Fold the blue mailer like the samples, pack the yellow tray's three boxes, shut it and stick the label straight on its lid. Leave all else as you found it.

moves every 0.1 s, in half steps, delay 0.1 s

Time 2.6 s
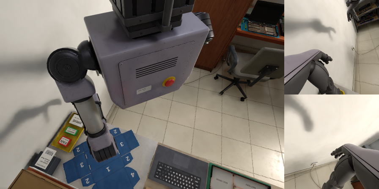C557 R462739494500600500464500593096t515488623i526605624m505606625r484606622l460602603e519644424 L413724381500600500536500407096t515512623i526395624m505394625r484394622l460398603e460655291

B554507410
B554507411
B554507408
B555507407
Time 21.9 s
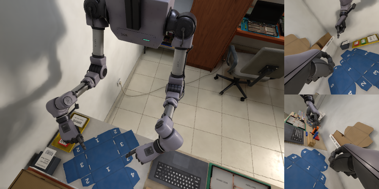C557 R418705308513597478548474416000t532578594i526607624m505540564r489537559l473536555e433679409 L498705290477597492592524532000t533422594i526390622m505460564r489463559l473464555e548680375

R500544500e500544500 L500542500e500544500
R500542500e500542500 L500542500e500542500
R500542500e500542500 L499542498e500542500
R500540500e500540500 L500540500e500542500
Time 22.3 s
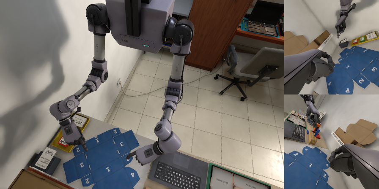C557 R418714308513597478548474416000t532578594i526607624m505540564r489537559l473536555e433688409 L498714289477597492592524532000t533422594i526390622m505460564r489463559l473464555e548690375

R500540500e500542500 L500538500e500542500
R500542500e500542500 L500542500e500544500
R500542500e500542500 L500542500e500544500
R500544500e500542500 L500544500e500544500
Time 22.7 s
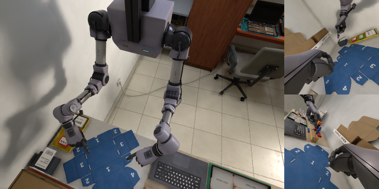C557 R418723308513597478548474416000t532578594i526607624m505540564r489537559l473536555e433696409 L498722289477597492592524532000t533422594i526390622m505460564r489463559l473464555e548698375

R500542500e500544500 L500542500e500544500
R500540500e500542500 L500542500e500544500
R500540500e500542500 L500542500e500542500
R500542500e500542500 L500542500e500542500
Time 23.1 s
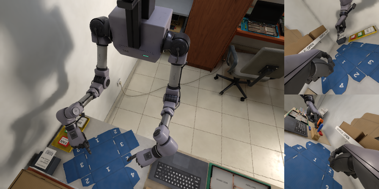C557 R418732308513597478548474416000t532578594i526607624m505540564r489537559l473536555e433705409 L498731289477597492592524532000t533422594i526390622m505460564r489463559l473464555e548707375

R500544500e500542500 L500542500e500542500
R500544500e500542500 L500542500e500542500
R500542500e500542500 L500542500e500544500
R500540500e500542500 L500540500e500542500
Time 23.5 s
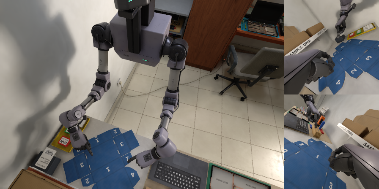C557 R418741308513597478548474416000t532578594i526607624m505540564r489537559l473536555e433714409 L498740289477597492592524532000t533422594i526390622m505460564r489463559l473464555e548716375

R500542500e500542500 L500542500e500542500
R500540500e502542499 L500542500e500544500
R500532500e501542497 L500534500e499542498
R500524500e501536497 L500524500e501536497
